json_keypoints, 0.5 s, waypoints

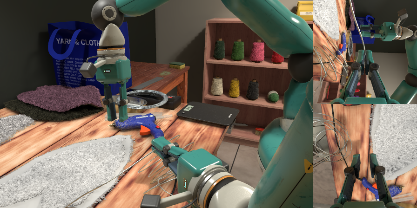R 570 -135 188, -3 16 -99, 91 -41 -9, 19. L 477 32 192, 47 -88 0, 0 0 100, 1. Camera 504 452 446, -5 -93 -37, -100 6 -2
{"right": {"points": [573.9, -154.0, 306.0, 552.5, -126.8, 189.5, 588.3, -142.9, 185.8]}, "left": {"points": [420.3, 138.0, 191.7, 476.6, 32.1, 202.2, 476.6, 32.0, 181.6]}}

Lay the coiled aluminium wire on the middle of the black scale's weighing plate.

{"right": {"points": [531.8, -148.0, 306.2, 525.2, -94.7, 197.1, 530.5, -132.0, 185.7]}, "left": {"points": [420.0, 138.0, 191.9, 476.3, 32.0, 202.2, 476.3, 32.0, 182.2]}}
